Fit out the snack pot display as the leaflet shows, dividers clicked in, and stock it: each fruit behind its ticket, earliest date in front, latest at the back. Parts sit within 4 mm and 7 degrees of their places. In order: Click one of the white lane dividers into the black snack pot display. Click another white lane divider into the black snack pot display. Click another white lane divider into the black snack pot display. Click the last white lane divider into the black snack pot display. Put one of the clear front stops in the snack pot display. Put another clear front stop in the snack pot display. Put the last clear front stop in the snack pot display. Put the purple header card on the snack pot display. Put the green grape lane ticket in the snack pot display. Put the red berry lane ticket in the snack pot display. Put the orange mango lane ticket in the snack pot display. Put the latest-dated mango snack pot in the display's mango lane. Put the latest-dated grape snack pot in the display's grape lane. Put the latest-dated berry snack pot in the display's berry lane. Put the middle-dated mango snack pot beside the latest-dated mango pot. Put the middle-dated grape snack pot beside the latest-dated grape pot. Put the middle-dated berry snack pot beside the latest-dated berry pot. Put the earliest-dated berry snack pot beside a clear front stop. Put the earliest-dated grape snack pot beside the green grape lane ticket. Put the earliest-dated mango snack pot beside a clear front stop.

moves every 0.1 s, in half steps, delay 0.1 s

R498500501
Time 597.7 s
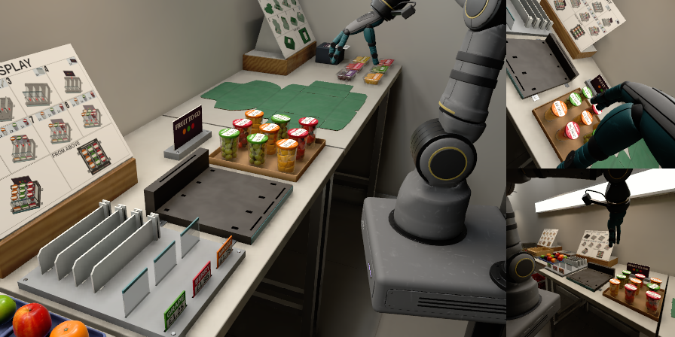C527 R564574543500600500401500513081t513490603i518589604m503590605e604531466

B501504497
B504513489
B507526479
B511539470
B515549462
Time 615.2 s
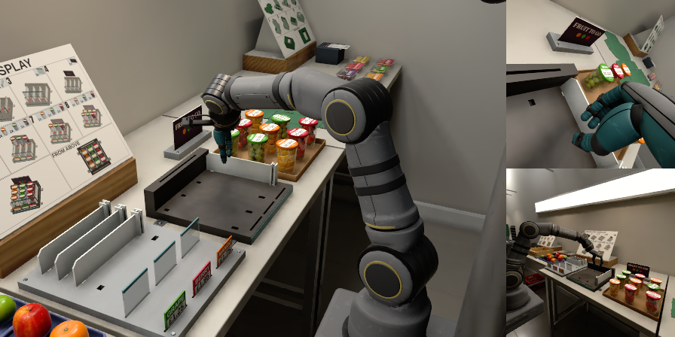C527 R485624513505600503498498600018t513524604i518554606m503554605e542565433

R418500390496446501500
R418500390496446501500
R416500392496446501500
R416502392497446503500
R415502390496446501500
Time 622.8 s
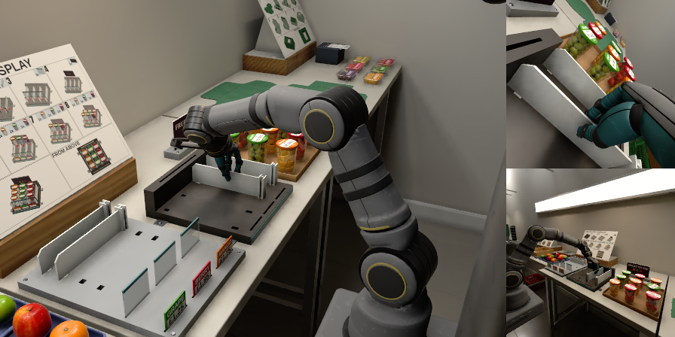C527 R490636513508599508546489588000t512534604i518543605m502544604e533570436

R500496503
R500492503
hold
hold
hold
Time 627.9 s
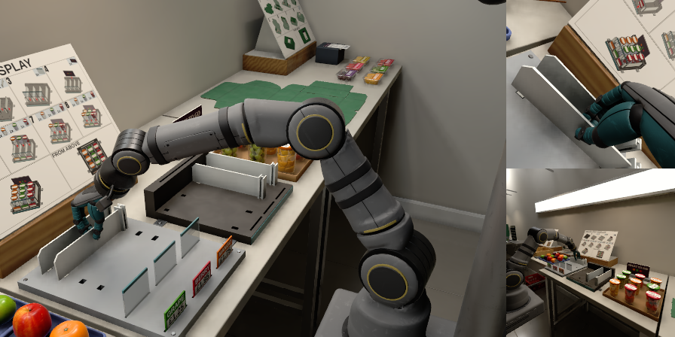C527 R426637452500600500409500542003t513532605i518549606m504547606e527573433

Rt500503499i499497499m500499499
R501496501t501508497i499496498m500498498
R500470503t501511496i499496498
R501436501i500495498m500496498
R507404507500506500500
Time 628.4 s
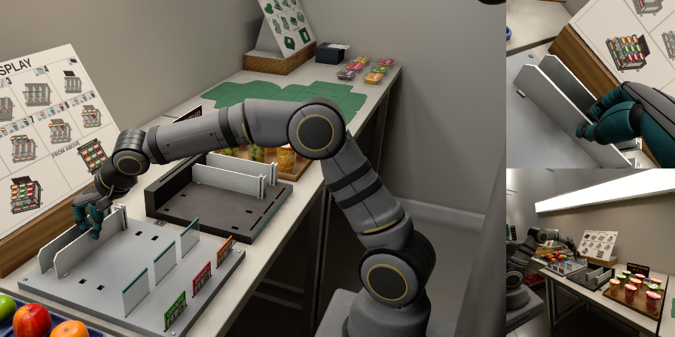C527 R426636452500600500409500542000t513534605i517546605m503546606e527573433

R520392514500514500500i500494498
R542412532501532501500
R566444547501548501500
R581476557504560501500
R587492563504564501500
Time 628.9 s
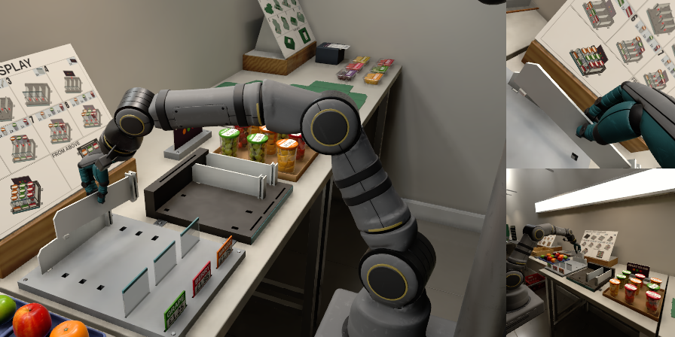C527 R432618457500600501417499556000t513535605i518546605m503546605e533568429

R587500563504566501500
R589502564506568500500
R588502564506568500500
R587502563506568500500
R588502564506566500500
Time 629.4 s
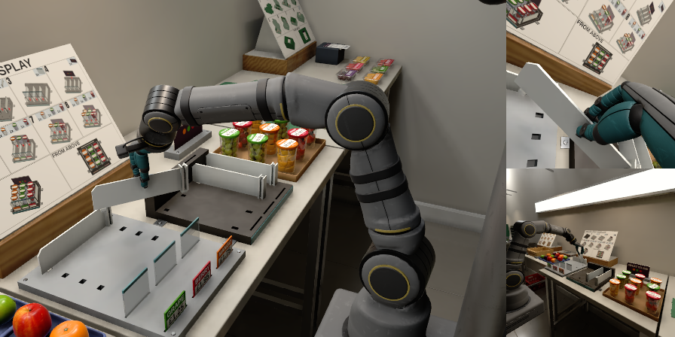C527 R451617470499600504453496588000t513535605i518546606m503546605e541564424

R588502564506566500500
R588502564506566500500
R587504563504568501500
R587504563504568501500
R584510563504566501500
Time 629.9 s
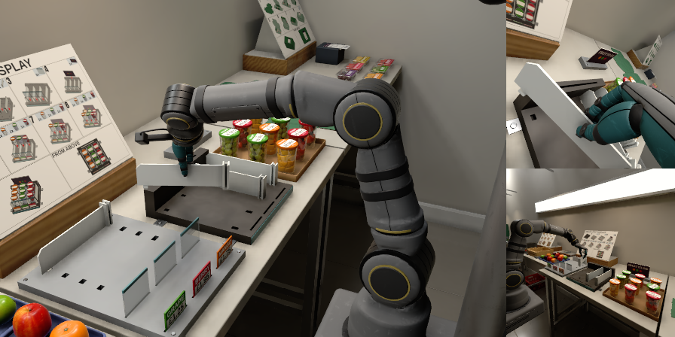C527 R470617484501600508500492600000t513535605i518546606m503546605e544563424

R572530559504558499500
R553554551504548499500
R527570536501530499500
R507570521
R497548508500504500500
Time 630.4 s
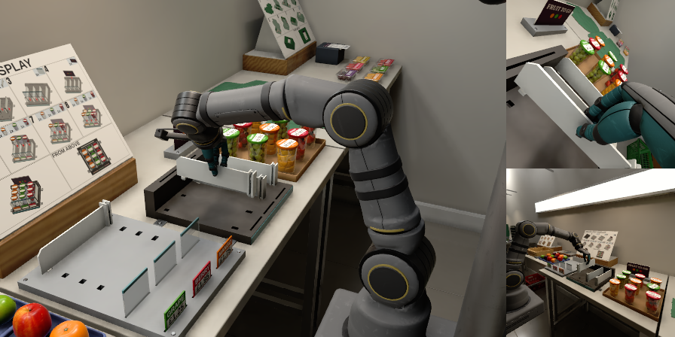C527 R484625496504599509540490591000t513535605i518546606m503546605e540565428

R497526503
hold
hold
hold
R499502501497498500500
R496506501494496500500
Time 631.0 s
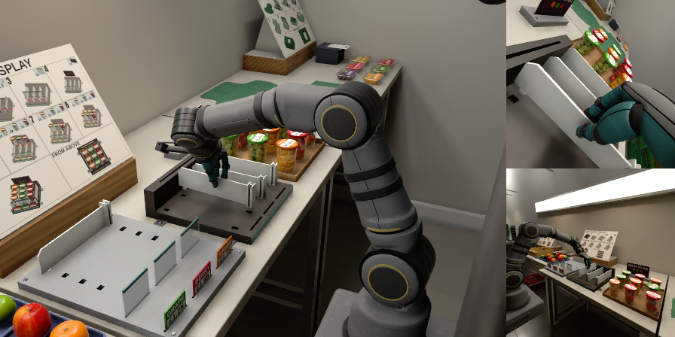C527 R483631497504599509541490590000t513535605i518546606m503546605e538566429

R494508503492496500500
R494510503492496500500
R496510501
R497512500
R500512500499500499500e500502508
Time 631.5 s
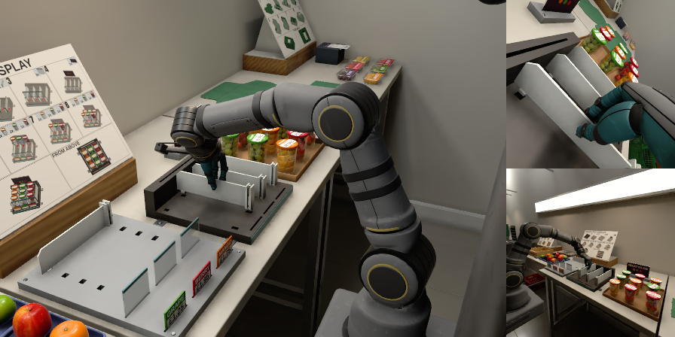C527 R482633497504600505539494592000t513535605i518546606m503546605e537566430

R500514500
hold
hold
hold
hold
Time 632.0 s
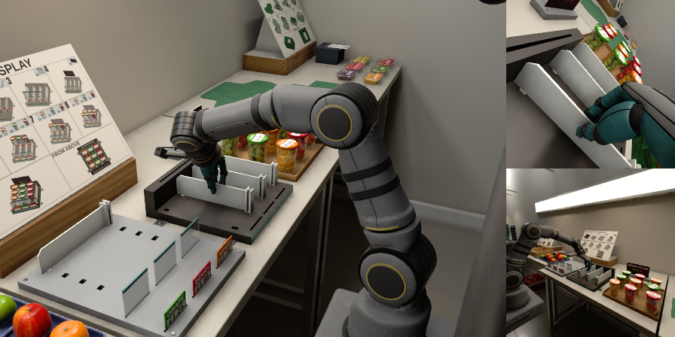C527 R482635497505600504539494592000t513535605i518546606m503546605e537567431

R500504500t501517493i499489495m501493497
R500508500t503528485i498481490m501489494
R500512500t504535478i497476487m501486493
R499516501
R500518503m501487493
R501520501t505534479
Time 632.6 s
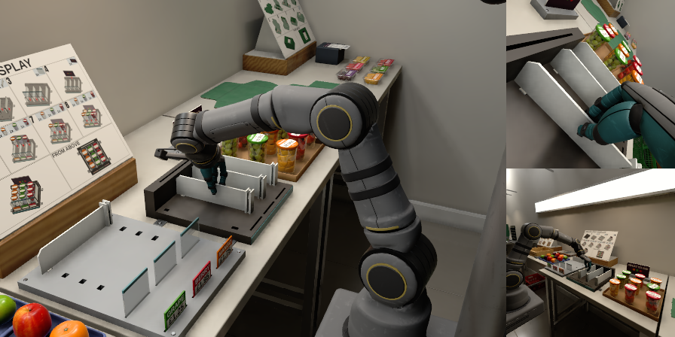C527 R482636497504600504539494592000t512536604i518545605m503545605e537567431

hold
hold
R501510501
R501502501
R501496501
R501492501
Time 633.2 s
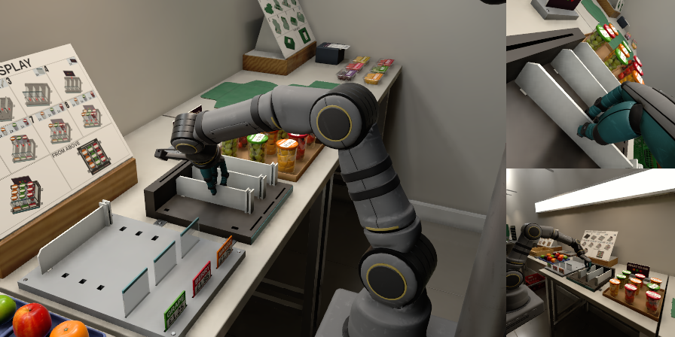C527 R482636497504600504539494592000t512536604i518545605m501545605e537567431

hold
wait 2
Rt503520492i499488495m502494497
R500496500t500501500i500500501m500499500
Rt500499500i500501500m500501500
R500498500t500499499i499502499m499502499
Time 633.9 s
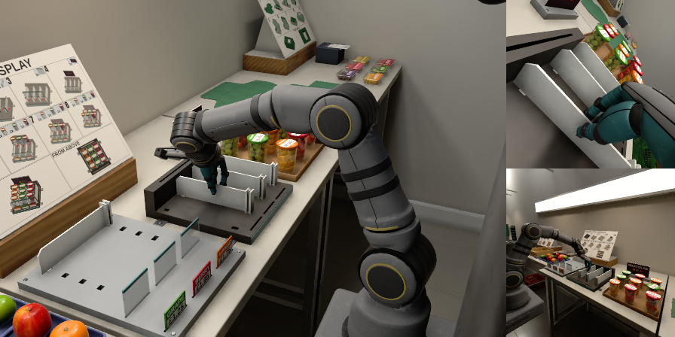C527 R482636497505600504539494592000t512534605i519545606m501545606e537567431

Rt500499499i500504500m500502499
Rt500499500i500503499m500503500
Rt500492499i500508499m500507500
Rt500492500i499506499m501507500
Rt500494500
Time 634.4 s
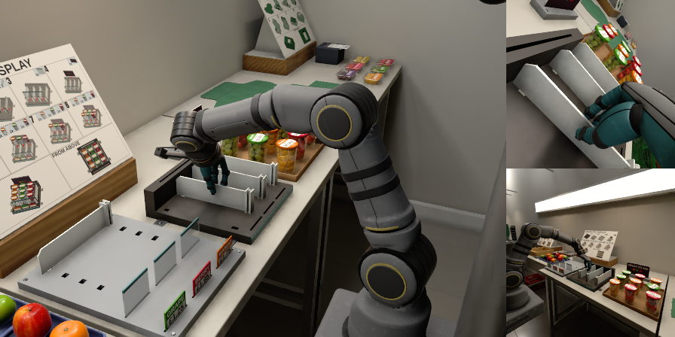C527 R482635497505600504539494592007t512530605i518550606m501550605e537567431

Rm502502500
R500500500m502500500
hold
hold
R499468499
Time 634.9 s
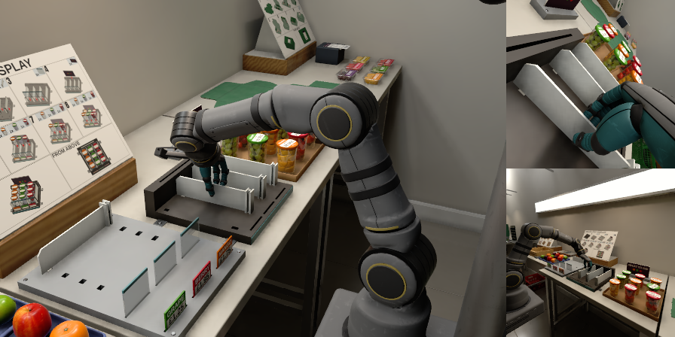C527 R482635497505600504539495592017t512524605i517554605m503554605e537567431

R494440497500496500500
R470430481499478501500
R442444464499460501500
R417466450497444500500
R404486443497436500500
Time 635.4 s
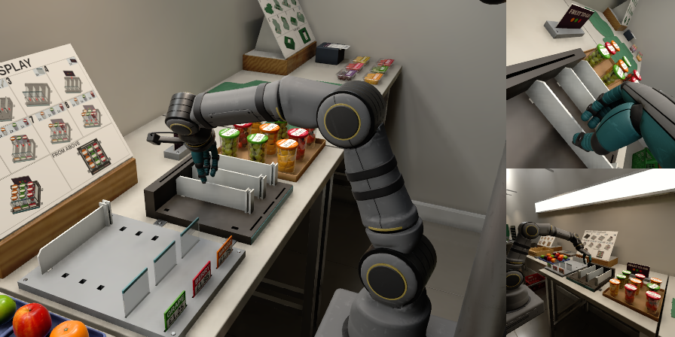C527 R476625493504600504525495597017t512524605i517555605m503554605e539566429

R402496440497432500500
R400500438497432500500
R400500438497432500500
R400502441497432503500
R400500441497432503500
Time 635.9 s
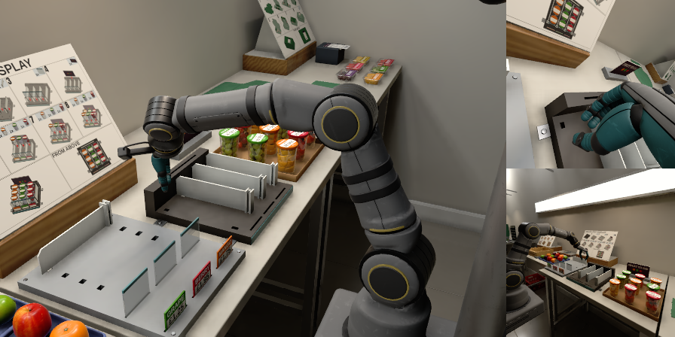C527 R455624479503600503475498597017t512524605i517555605m503554605e537566428

R402502440497432503500
R400502438496432501500
R399504440496432501500
R400506441496432501500
R403510444497432503500
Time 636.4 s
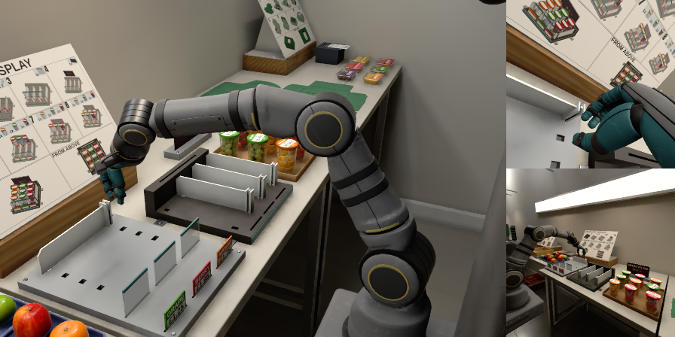C527 R433625466501600502431500573017t512524605i517555605m503554605e530570431

R414512450497440503500
R430512460499452501500
R455508474499470501500
R477504488
hold
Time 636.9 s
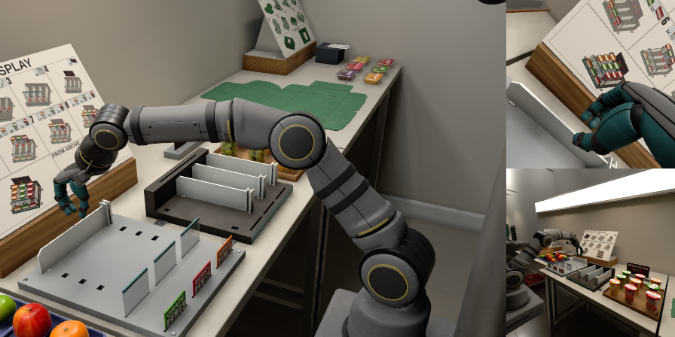C527 R417627456501600501410500543017t512524605i517555605m503554605e520579435

hold
hold
R501520501e503504511
R501540504499498499500t500504500i500498500m500498500e501506513
R501554504t500506500i500496500m500496500e498506513
R500550503t500506500i500496500m500496500e497504506
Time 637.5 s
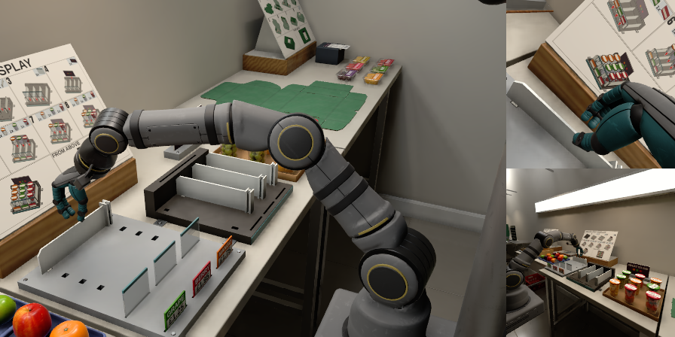C527 R417630456500600500409500542016t512525605i517554605m503554605e520580437

R501536501t500506500i500495500m500495500e500502503
Rt500505500i500495500m500495500e500502500
Rt500505500i500495500m500495500
R500500500t500505500i500495500m500495500
Rt500501500i500495500m501500500
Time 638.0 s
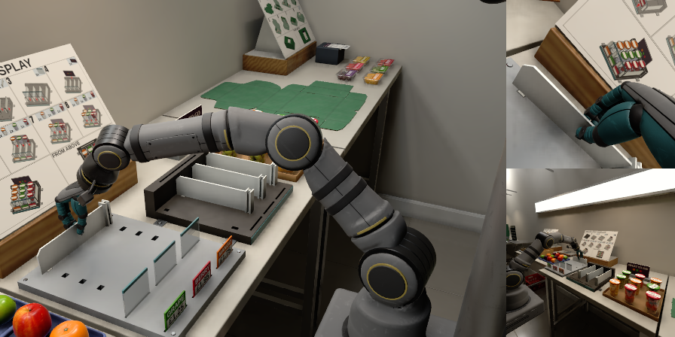C527 R417637457501600500409501541002t512533605i517547605m503547605e519581438

R500494500t501505498i500498499m500499499
R500470500t501510496i500496498m500498498
R501438501500502500500
R510406504501506501500t501510497i500495498m500497499
R521392507501514501500t501509497
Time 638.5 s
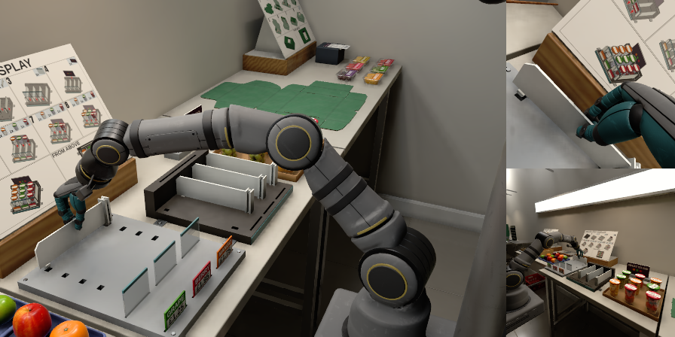C527 R417633457501600500409501542000t513534605i518546606m503546605e519580437

R544412516501532501500
R566444525501550501500m501496498
R583474530504560501500
R589490533504564501500
R592498533504566501500
